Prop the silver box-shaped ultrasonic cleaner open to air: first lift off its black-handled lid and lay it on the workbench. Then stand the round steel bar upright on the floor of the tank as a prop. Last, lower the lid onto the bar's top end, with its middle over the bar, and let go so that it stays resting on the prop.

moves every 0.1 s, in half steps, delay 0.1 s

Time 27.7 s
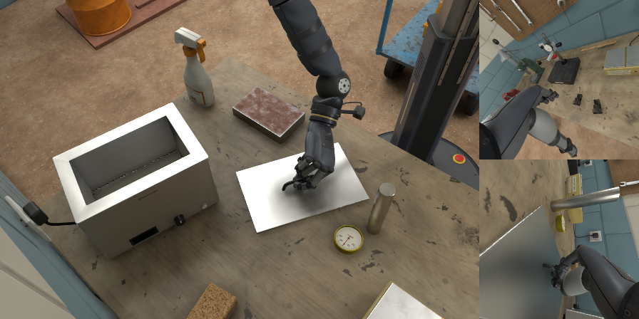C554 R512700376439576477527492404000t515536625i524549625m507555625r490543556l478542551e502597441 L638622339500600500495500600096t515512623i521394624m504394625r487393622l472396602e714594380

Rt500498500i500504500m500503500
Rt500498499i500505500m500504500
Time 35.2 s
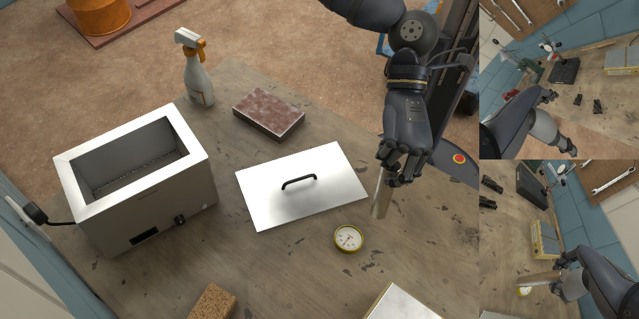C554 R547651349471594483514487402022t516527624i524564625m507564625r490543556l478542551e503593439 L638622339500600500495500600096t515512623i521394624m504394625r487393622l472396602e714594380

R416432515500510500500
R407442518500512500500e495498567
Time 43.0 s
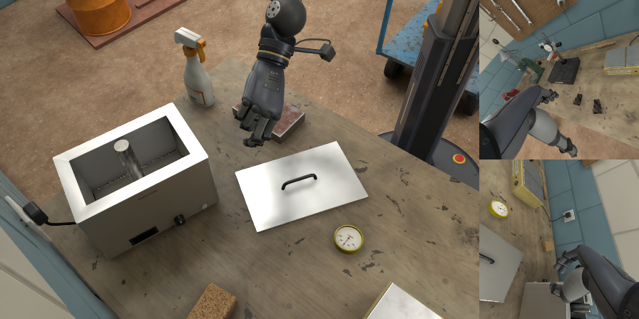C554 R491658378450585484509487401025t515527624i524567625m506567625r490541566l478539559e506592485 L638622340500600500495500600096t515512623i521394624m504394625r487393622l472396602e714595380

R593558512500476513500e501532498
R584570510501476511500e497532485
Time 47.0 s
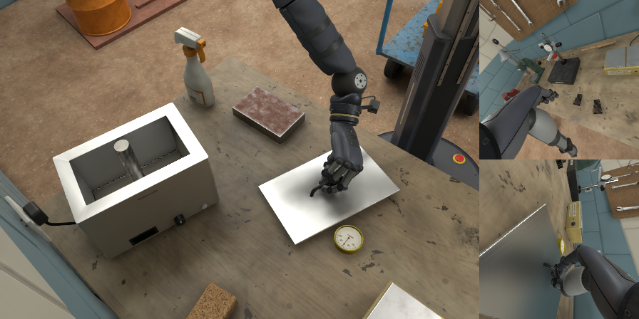C554 R526696372444576467543492410001t515537624i523550624m506556625r490540562l479539556e503599441 L638622339500600500495500600096t515512623i521394624m504394625r487393622l472396602e714594380

R502404501t500510497r500500497l500501498e491464579
R500396503500498500500t500510497i499496499m499495498l501501498e496460579 Le501498498
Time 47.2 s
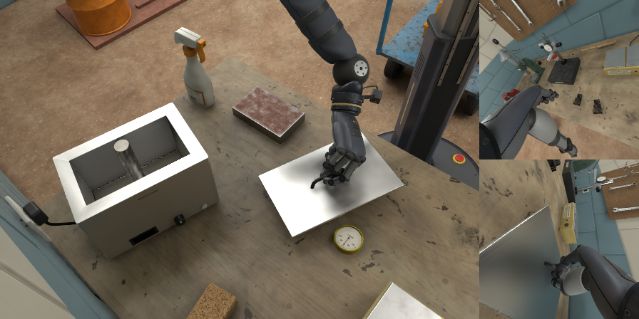C554 R527684372445576467544492410000t515538624i523550625m507555625r490540560l479540554e501593452 L638622340500600500495500600096t515512623i521394624m504394625r487393622l472396602e714594380

R497392500t500511496r500501497l501501498
R492394501500498500500m499494497l500501498
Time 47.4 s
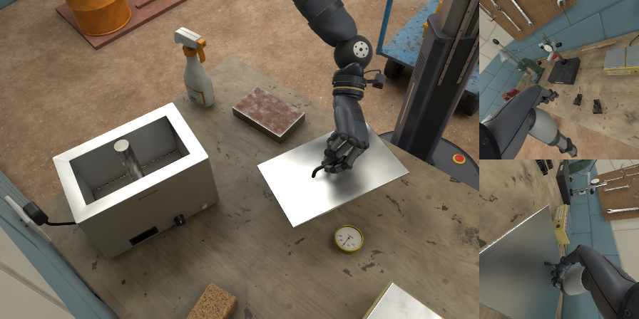C554 R526673372445576466544492411000t515538624i523550625m506555625r491541559l479540553e501589461 L638622340500600500495500600096t515512623i521394624m504394625r487393622l472396602e714594380

R476396499
R457404499500498500500r499501498
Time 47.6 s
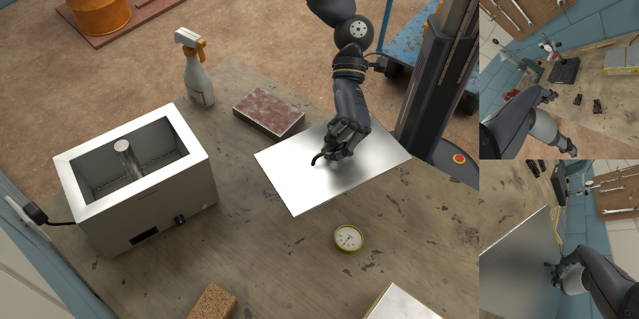C554 R525664372445576466545492411000t515538624i523550625m506555625r491541558l479541552e502588465 L638622339500600500495500600096t515512623i521394624m504394625r487393622l472396602e714594380

R439416500500496500500
R424430499
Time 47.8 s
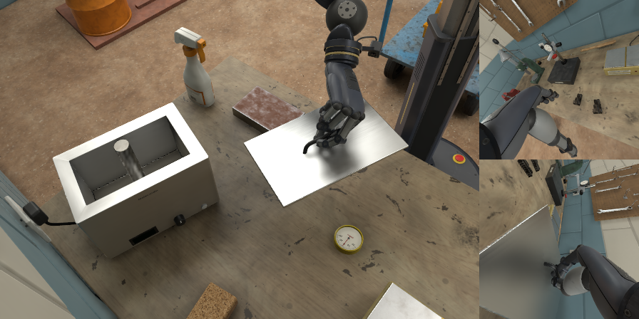C554 R518652372446576465546492411000t515538624i523550625m506555625r490542556l478541552e504581476 L638622340500600500495500600096t515512623i521394624m504394625r487393622l472396602e714594380

R412442499
R404452498500498500500
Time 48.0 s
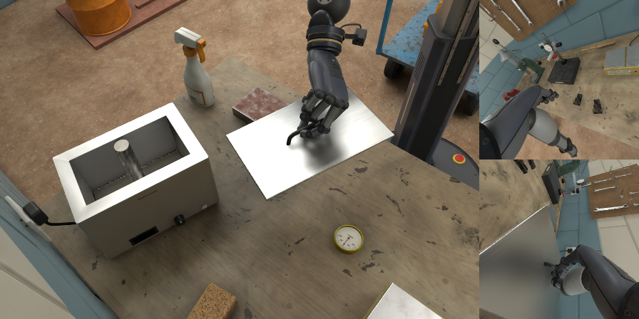C554 R511647372446576465546492412000t515538624i523550625m506555625r490542556l478541552e505578478 L638622340500600500495500600096t515512623i521394624m504394625r487393622l472396602e714594380

R399464499
R397470498499498502500
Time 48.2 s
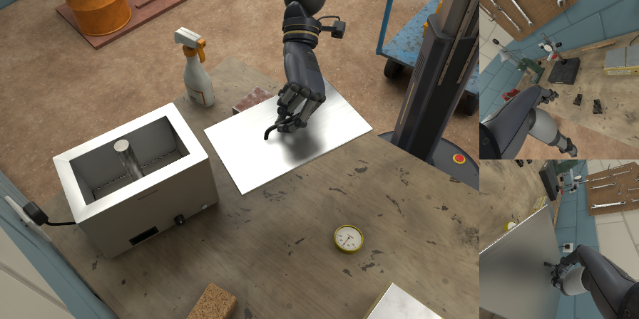C554 R498642371446577465547492412000t515538624i523549625m506555625r490542556l478541552e508568479 L638622340500600500495500600096t515512623i521394624m504394625r487393622l472396602e714594380

R397476498499498502500
R396478499
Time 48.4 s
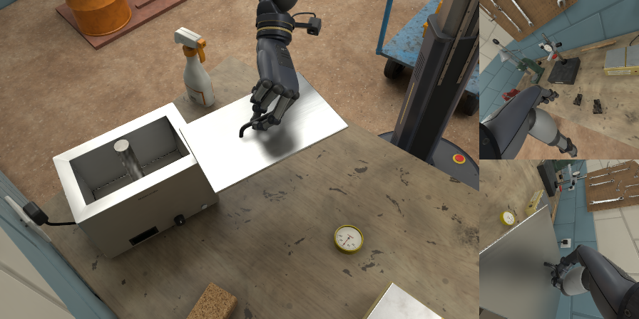C554 R490640371446576464548492412000t515538624i523549625m506555625r490542556l478541552e508565478 L638622340500600500495500600096t515512623i521394624m504394625r487393622l472396602e714594380

R394480498500498500500
R394480498
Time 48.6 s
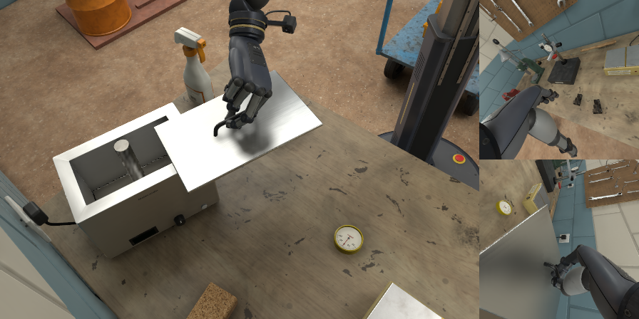C554 R476637371447576463548492413000t515538624i523549625m506555625r490542556l478541552e510555469 L638622340500600500495500600096t515512623i521394624m504394625r487393622l472396602e714594380

R396482499500498500500
R398484501e494508449
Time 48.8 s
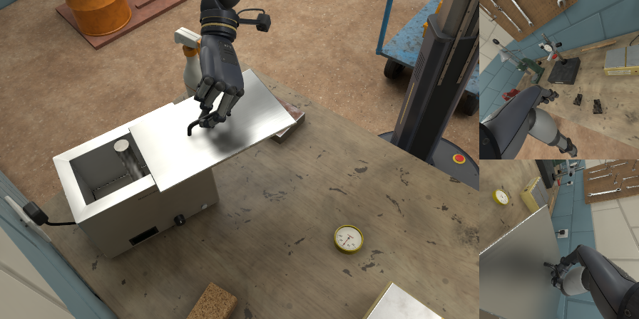C554 R467636371447576463549492413000t515538624i523549625m506555625r490542556l478541552e510554466 L638622339500600500495500600096t515512623i521394624m504394625r487393622l472396602e714594380

R395486501500498500500
R393488500
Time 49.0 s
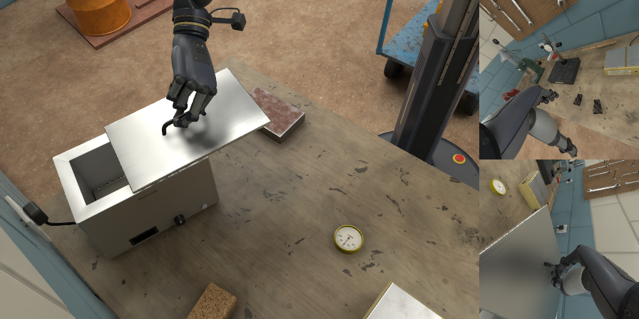C554 R456635370447576463550492414000t515538624i523549625m506555625r490542556l478541552e510554460 L638622339500600500495500600096t515512623i521394624m504394625r487393622l472396602e714594380

R393494500499498502500t499511496r500501499l500501499
R399506499499498502500
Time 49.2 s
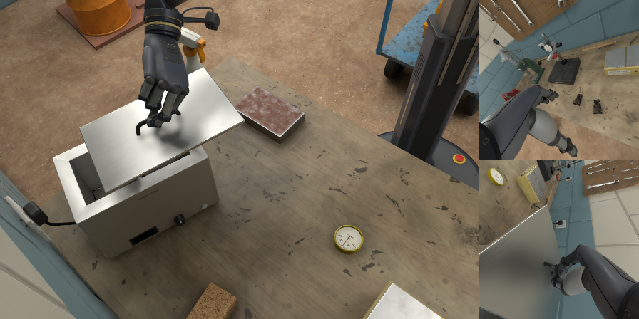C554 R445634370448577462550492414000t515538624i523549625m506555625r490542556l478541552e508558454 L638622340500600500495500600096t515512623i521394624m504394625r487393622l472396602e714594380

R414520499
R434530499499500502500
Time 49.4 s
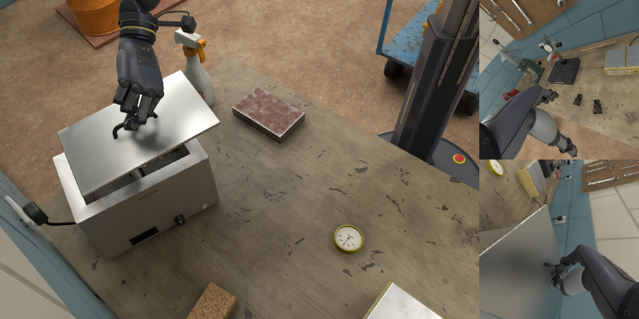C554 R433636370449577462552492415000t515538624i523549625m506555625r490543556l478542551e504570447 L638622339500600500495500600096t515512623i521394624m504394625r487393622l472396602e714594380

R460530502
R481524505
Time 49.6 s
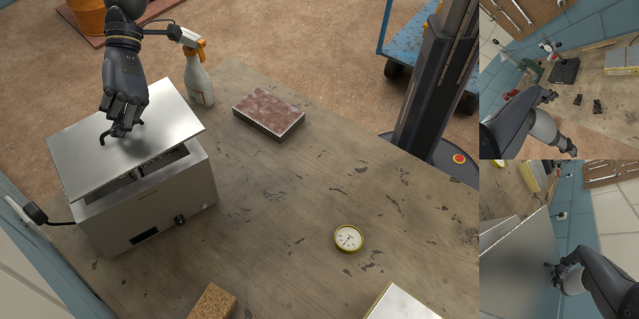C554 R429639370449577461552492415000t515538624i523549625m506555625r490543556l478542551e503575446 L638622339500600500495500600096t515512623i521394624m504394625r487393622l472396602e714594380

R494510501
Rt499511496i500498499
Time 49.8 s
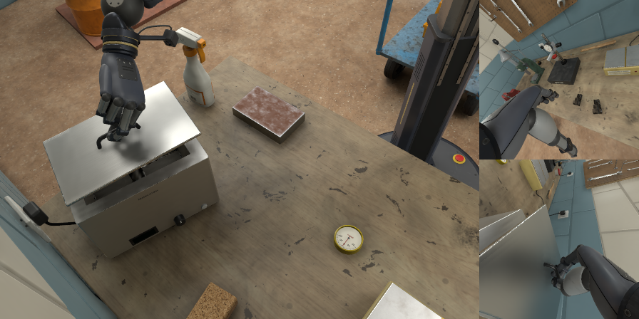C554 R427642370448576461551492415000t515538624i523549625m506555625r490543556l478542551e502582445 L638622339500600500495500600096t515512623i521394624m504394625r487393622l472396602e714594380

R503496500
hold
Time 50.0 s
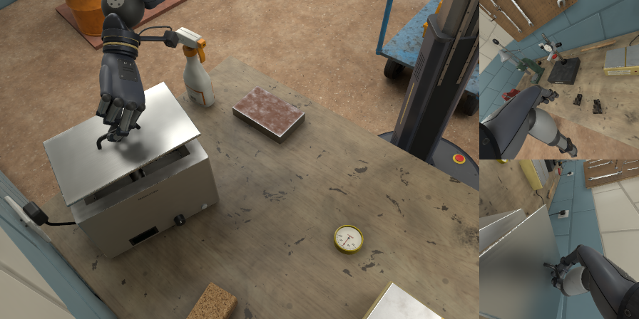C554 R427642370448576461551492415000t515538624i524549625m506555625r490543556l478542551e502582445 L638622340500600500495500600096t515512623i521394624m504394625r487393622l472396602e714594380

R500498500
hold
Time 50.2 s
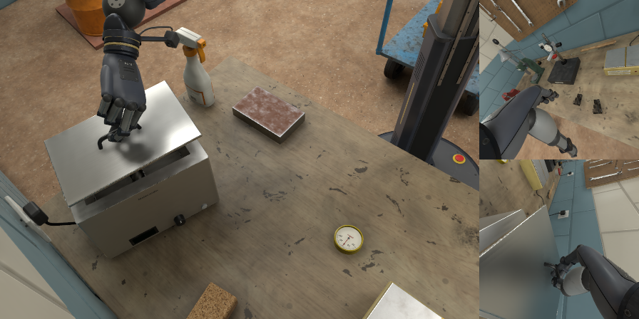C554 R427642370448576461551492415000t515538624i524549625m506555625r490543556l478542551e502581445 L638622339500600500495500600096t515512623i521394624m504394625r487393622l472396602e714594380

hold
hold
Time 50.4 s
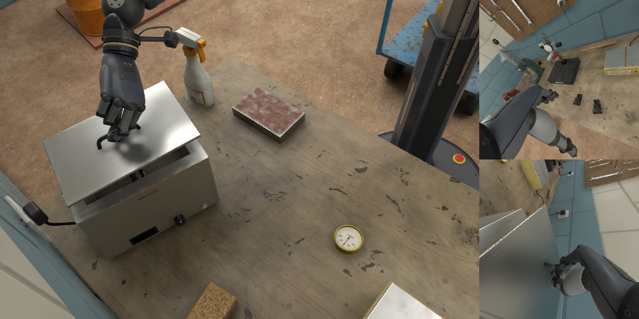C554 R427642370448576461551492415000t515538624i524549625m506555625r490543556l478542551e502582445 L638622340500600500495500600096t515512623i521394624m504394625r487393622l472396602e714594380

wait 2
R503496502
hold
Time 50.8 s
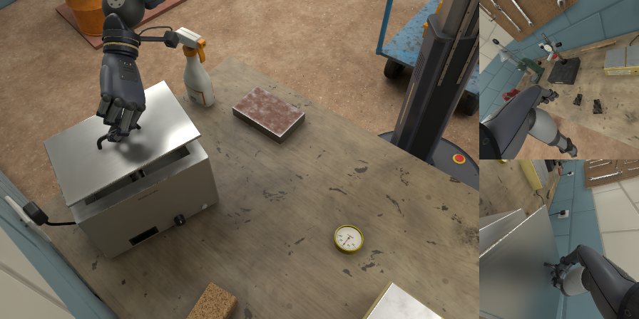C554 R427642370448576461551492415000t515538624i524549625m506555625r490543556l478542551e502582445 L638622339500600500495500600096t515512623i521394624m504394625r487393622l472396602e714594380

hold
hold
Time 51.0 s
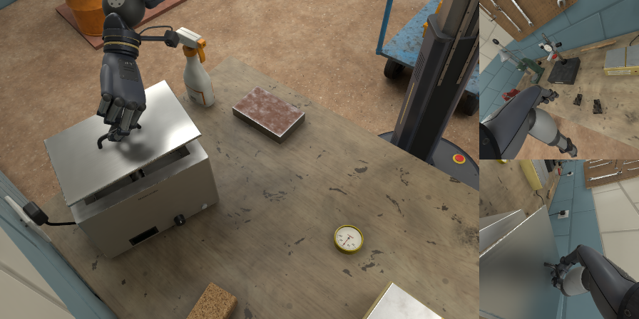C554 R427642370448576461551491415000t515538624i524549625m506555625r490543556l478542551e502581445 L638622339500600500495500600096t515512623i521394624m504394625r487393622l472396602e714594380

R501504498499500502500
R500510497495500503500
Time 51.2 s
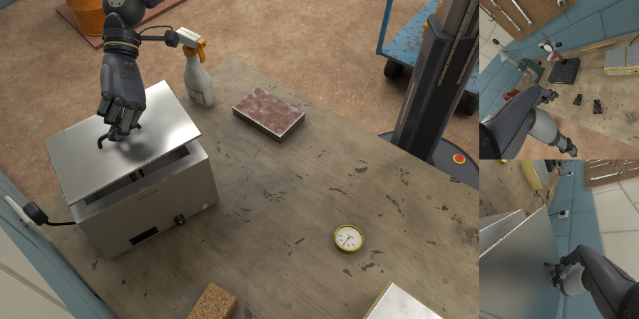C554 R427642370448576461551492415000t515538624i524549625m506555625r490543556l478542551e502581445 L638622339500600500495500600096t515512623i521394624m504394625r487393622l472396602e714594380

R500512497493500505500
R498510499495500503500
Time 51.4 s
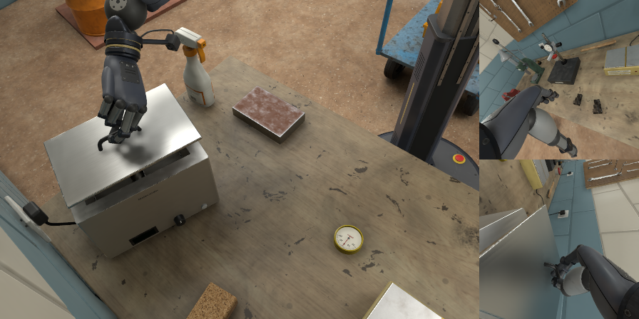C554 R427643370447574459552490415000t515538624i524549625m506555625r490543556l478542551e502582446 L638622339500600500495500600096t515512623i521394624m504394625r487393622l472396602e714594380

R500508500
R500506500
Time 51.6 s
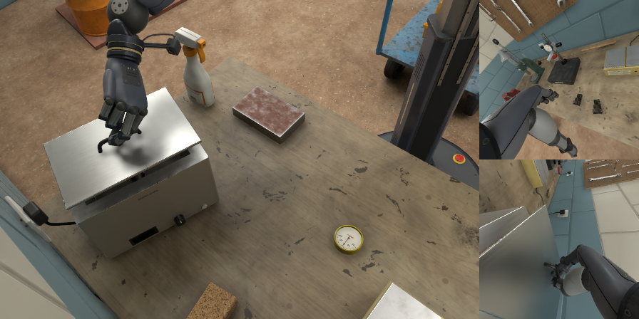C554 R427644370446573458552490415000t515538624i524549625m506555625r490543556l478542551e502583446 L638622340500600500495500600096t515512623i521394624m504394625r487393622l472396602e714594380

R502502501
R502502501t499508498i500499500m500495498
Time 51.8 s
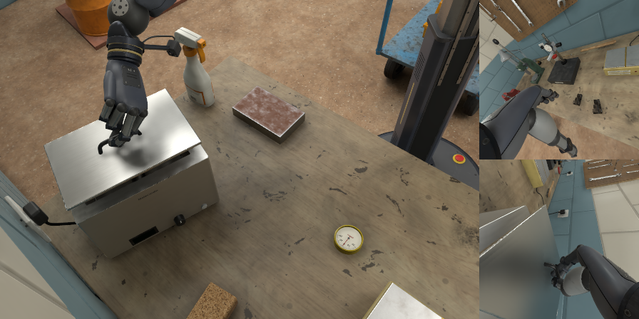C554 R427645370446573458552490415000t515538624i524549625m506555625r490543556l478542551e502584446 L638622339500600500495500600096t515512623i521394624m504394625r487393622l472396602e714594380

Rt500503499m500498499
Rt500499500i500501500m500501500
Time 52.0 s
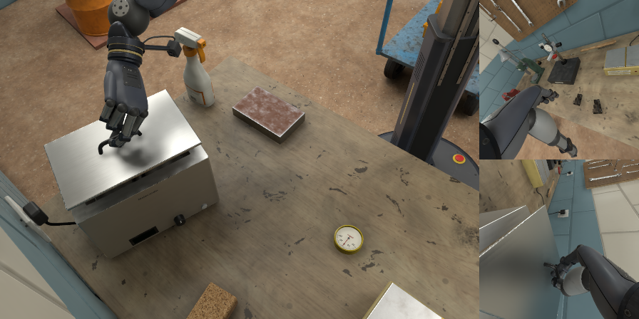C554 R427645369446573458552490415000t515537625i524549625m506555625r490543556l478542551e502585446 L638622340500600500495500600096t515512623i521394624m504394625r487393622l472396602e714594380

Rt500498500i500503500m500502500
Rt500497500i500505500m500504500
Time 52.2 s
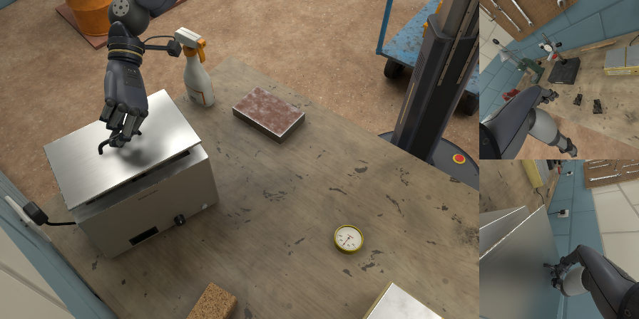C554 R427645370446573458552490415002t515535625i524550625m506556625r490543556l478542551e502585446 L638622340500600500495500600096t515512623i521394624m504394625r487393622l472396602e714594380

Rt500496500i500505500m500504500
Rt500493500i500512501m500508501r500500503l500498503
